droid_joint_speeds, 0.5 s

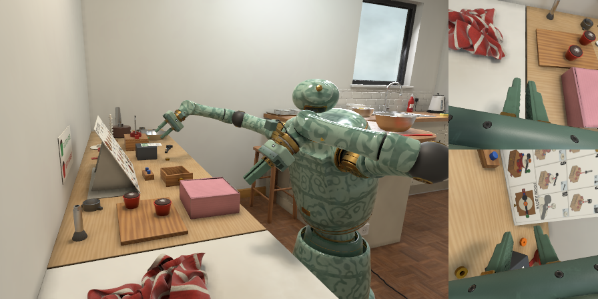R joints 132 75 -100 69 -88 61 -125, 693 -562 172, 77 15 -62, 62 7 78, 33. L joints 150 70 -106 131 -129 81 35, 574 270 192, 73 -10 -67, -13 -99 0, 10. Torso joints 114. Base. Camera 908 947 448, -35 -91 -23, -94 35 3

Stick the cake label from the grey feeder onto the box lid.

[0.00, 0.00, 0.00, 0.00, -0.01, 0.00, 0.01, 0.70, 0.00, 0.00, 0.00, 0.00, 0.00, 0.00, 0.00, 0.91, 0.000, -0.017, -0.124, -0.092]
